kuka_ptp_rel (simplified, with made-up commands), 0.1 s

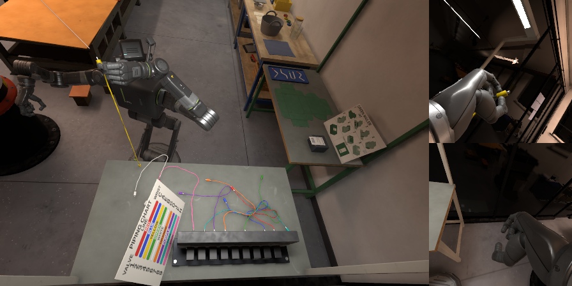R joints 24 68 21 122 82 -98 45, 370 -371 1164, 6 35 -93, 99 -17 0, 14, tips 18 26 106, 17 68 108, 6 44 74, -10 40 66, -22 40 59. L joints 127 54 -57 116 59 -57 128, 348 120 1612, 47 -88 7, -78 -45 -44, 2, tips 18 -33 107, 19 -56 108, 7 -45 62, -10 -43 56, -22 -42 51. Torso joints 333. Base. Camera 796 610 2057, -58 -6 -81, -31 94 15

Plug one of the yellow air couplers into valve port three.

R: GRIP(14.7)
L: GRIP(0.4)
